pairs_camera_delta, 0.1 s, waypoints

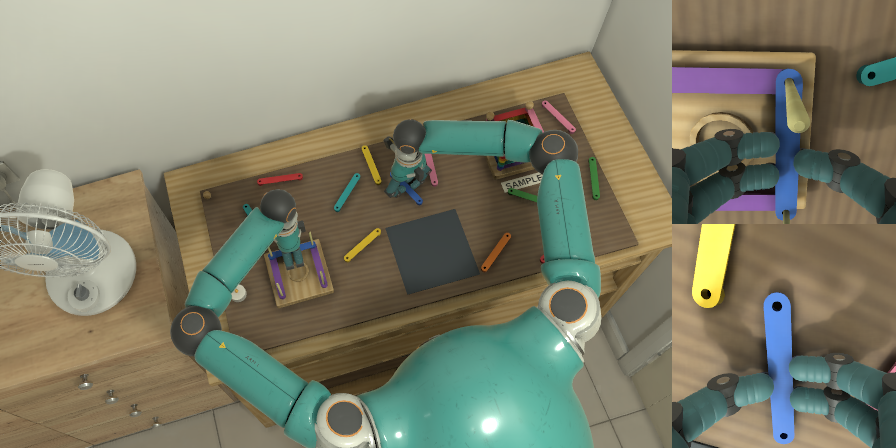R 173 -90 1759, 6 42 91, 78 -59 22, 10, tips 0 -15 130, 12 11 131, -12 11 131. L -101 63 1677, 7 42 91, -23 -88 42, 9, tips 0 15 129, 12 -11 130, -12 -10 130. Base. Camera 1585, -7 -42 -91

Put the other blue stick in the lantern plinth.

R: position x=-1 y=+0 z=+0 grip=-10 thumb thumb_x=+0 thumb_y=+5 thumb_z=-2 index index_x=+0 index_y=-4 index_z=-2 middle middle_x=+0 middle_y=-4 middle_z=-2 | L: position x=+0 y=+0 z=+0 rotation rx=+0.1 ry=+0.0 rz=+0.0 grip=+10 thumb thumb_x=+0 thumb_y=+6 thumb_z=-1 index index_x=+0 index_y=-6 index_z=+0 middle middle_x=+0 middle_y=-6 middle_z=+0 | base forward=+0 left=+0 turn_left=+0.0
